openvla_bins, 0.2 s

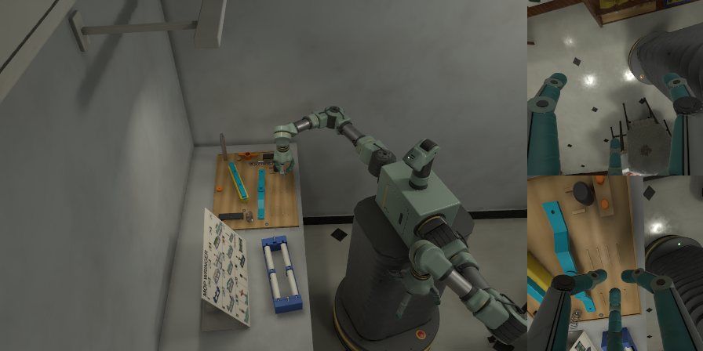R 100 -20 2119, 6 71 70, 77 41 -48, 25, tips 0 -22 146, 17 9 145, -17 10 145. L 480 398 1394, 6 70 71, -31 -66 68, 142, tips 0 82 147, 71 -41 147, -71 -41 147. Base. Camera 1624, -6 -70 -71

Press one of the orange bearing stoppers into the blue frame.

129 107 165 130 140 140 52 128 127 129 131 130 130 125 130 130 128 128 128 128 128 128 255 128 128 128 128 128 128 128 128 128 128 128 128
